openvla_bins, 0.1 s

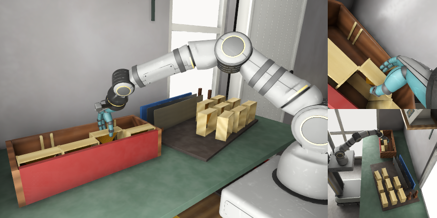R -201 76 763, -3 95 31, -63 -26 74, 54, tips 12 7 105, 20 73 105, 6 73 106. Base. Camera 428, 2 -95 -30

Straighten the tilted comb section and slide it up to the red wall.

128 128 128 128 128 128 140 128 128 128 128 128 128 128 128 128 128 128 128
